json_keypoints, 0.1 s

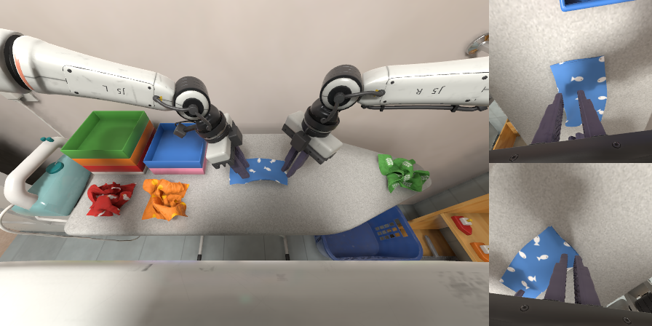R 408 -132 929, -4 14 -99, -81 -58 -5, 12. L 410 0 929, 0 -37 -93, 100 0 0, 26. Base. Head 0 55. Camera 142 0 1345, 57 0 -82, 0 -100 0
{"right": {"points": [412.3, -149.8, 1048.1, 420.7, -123.2, 930.3, 394.8, -141.5, 928.6]}, "left": {"points": [409.9, 45.0, 1040.1, 432.8, 0.1, 928.8, 386.8, 0.0, 928.9]}, "base": [0.0, 0.0, 0.000], "head": [0.001, 0.959]}

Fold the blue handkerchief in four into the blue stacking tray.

{"right": {"points": [417.8, -146.7, 1050.5, 430.9, -115.0, 933.0, 396.5, -149.1, 930.0]}, "left": {"points": [419.8, 43.4, 1039.9, 446.2, -8.2, 931.6, 393.2, -8.4, 931.7]}, "base": [0.2, 0.0, 0.000], "head": [-0.001, 0.958]}
